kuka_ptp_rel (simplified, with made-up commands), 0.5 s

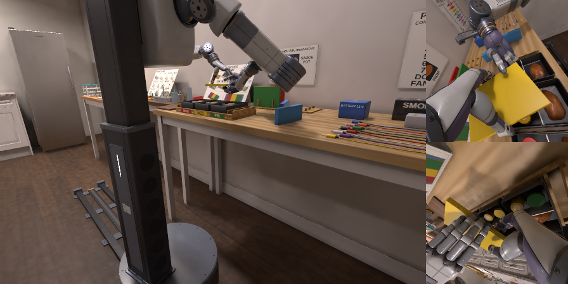R joints 33 39 -41 104 93 -70 125, 476 -32 1016, -8 100 0, 1 0 -100, 25, tips 15 26 124, 24 66 125, 6 67 125, -10 41 59, -22 41 53. L joints 68 31 -73 90 98 -65 -31, 516 17 1010, -14 -5 -99, -9 100 -3, 96, tips 15 19 119, 21 -114 120, 4 -112 122, -13 -112 119, -28 -104 102. Torso joints 782. Base. Camera -541 -670 1069, 77 56 -30, 58 -82 -4

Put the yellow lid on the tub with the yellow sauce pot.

R: GRIP(28.3)
R: SET_thumb({thumb_x -0.2, thumb_y 1.8, thumb_z 0.9})
R: SET_index({index_x -0.5, index_y -3.3, index_z 0.8})
R: SET_middle({middle_x 0.1, middle_y -4.9, middle_z 0.9})
R: SET_ring({ring_x 0.1, ring_y -1.4, ring_z 4.8})
R: SET_little({little_x 0.3, little_y -0.9, little_z 5.1})
L: SET_thumb({thumb_x -0.4, thumb_y 0.5, thumb_z -1.1})
L: SET_ring({ring_x 0.9, ring_y 1.2, ring_z 0.0})
